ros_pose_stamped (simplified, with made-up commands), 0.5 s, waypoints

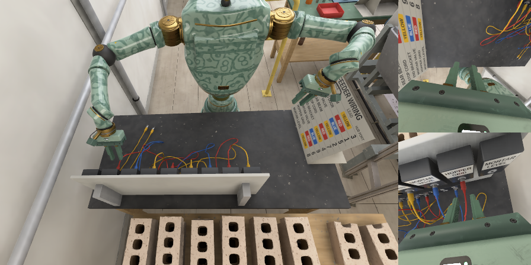R 564 -484 227, 48 1 -88, 0 -100 -1, 26. L 373 293 313, -1 -34 -94, -5 -94 34, 26. Base. Camera 893 -74 969, -51 -6 -86, 0 100 -7
right_pose: {position: {x: 0.5643, y: -0.4839, z: 0.2266}, orientation: {x: -0.969, y: 0.000, z: -0.247, w: 0.003}}
right_gripper: {position: 0.0263}
left_pose: {position: {x: 0.3732, y: 0.2931, z: 0.3130}, orientation: {x: 0.985, y: -0.024, z: -0.003, w: 0.171}}
left_gripper: {position: 0.0263}
base: {forward: 0.0000, left: 0.0000, turn_left: 0.000}

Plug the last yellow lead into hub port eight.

right_pose: {position: {x: 0.4992, y: -0.4745, z: 0.2514}, orientation: {x: -0.942, y: -0.265, z: -0.197, w: 0.055}}
right_gripper: {position: 0.0323}
left_pose: {position: {x: 0.3736, y: 0.2929, z: 0.3129}, orientation: {x: 0.985, y: -0.024, z: -0.003, w: 0.170}}
base: {forward: 0.0003, left: -0.0001, turn_left: 0.001}
